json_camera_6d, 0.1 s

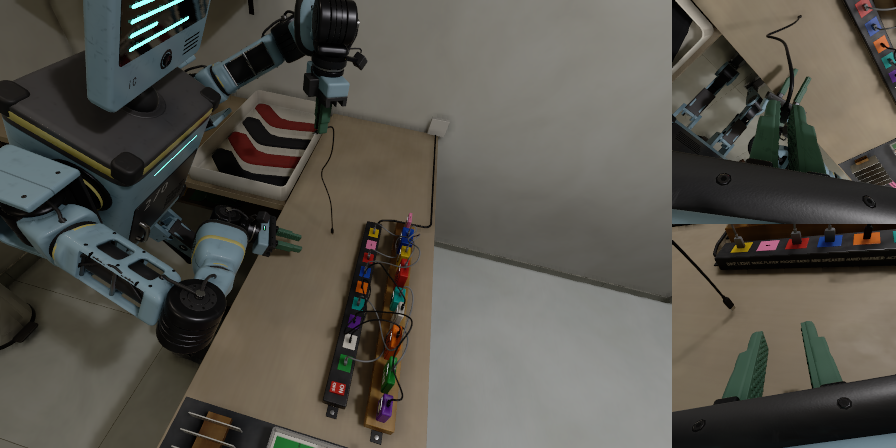R -113 55 895, 85 27 45, 11 74 -66, 31. L -34 -224 713, -15 68 72, 42 70 -57, 9. Base. Camera 767, 9 -67 -73
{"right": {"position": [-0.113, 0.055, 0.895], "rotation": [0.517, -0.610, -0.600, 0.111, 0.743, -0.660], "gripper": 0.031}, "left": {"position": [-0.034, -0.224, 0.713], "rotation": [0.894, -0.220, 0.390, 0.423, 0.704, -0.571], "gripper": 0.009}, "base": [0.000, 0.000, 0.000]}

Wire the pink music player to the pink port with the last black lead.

{"right": {"position": [-0.114, 0.057, 0.893], "rotation": [0.517, -0.610, -0.600, 0.111, 0.743, -0.660], "gripper": 0.031}, "left": {"position": [-0.030, -0.221, 0.708], "rotation": [0.956, -0.158, 0.246, 0.281, 0.731, -0.622], "gripper": 0.000}, "base": [0.000, 0.000, 0.000]}
